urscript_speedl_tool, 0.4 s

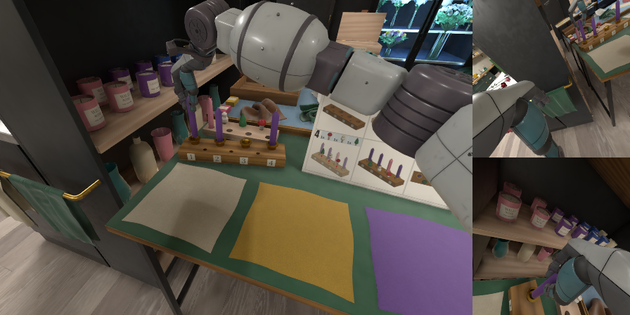R -147 262 625, 1 100 2, -63 -1 77, 12, tips 22 41 153, 30 73 155, 6 74 154. L -582 293 186, 0 100 0, -7 0 -100, 119, tips 21 13 152, 30 -130 154, 6 -130 154. Base. Head 4 37. Camera 447, 0 60 80, 100 0 0

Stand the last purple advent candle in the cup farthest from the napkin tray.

speedl(in_tool([0.004, 0.002, 0.006, 0.00, 0.00, 0.00]), a=5) # right
rq_move(255) # right
set_thumb([0.000, 0.000, 0.000]) # right
set_index([0.000, 0.000, 0.000]) # right
set_middle([0.000, 0.000, 0.000]) # right
speedl(in_tool([0.000, 0.000, 0.000, 0.00, 0.00, 0.00]), a=5) # left
rq_move(0) # left
set_thumb([0.000, 0.000, 0.000]) # left
set_index([0.000, 0.000, 0.000]) # left
set_middle([0.000, 0.000, 0.000]) # left
set_base([0.000, 0.000, 0.000])
set_head([0.00, 0.00])
